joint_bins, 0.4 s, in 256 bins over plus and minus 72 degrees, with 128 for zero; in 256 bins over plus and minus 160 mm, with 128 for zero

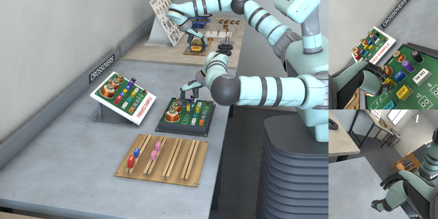R joints 132 76 -135 68 -115 152 -62, 471 -470 994, 0 0 -100, -100 0 0, 39, tips 12 13 105, 18 65 105, 3 65 105. L joints 102 37 -75 110 87 -102 119, 508 -31 905, 1 1 -100, -99 17 0, 7, tips 13 -29 104, 20 -50 105, 5 -49 105. Torso joints 157. Base. Camera 541 1414 1538, 4 -91 -41, -100 -5 1

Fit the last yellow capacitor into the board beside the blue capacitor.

128 128 128 128 128 128 128 125 128 128 128 128 128 128 128 128 128 128 128 128 128 128 128 127 0 128 128 128 128 128 128 128 128 128 128 128 128 128
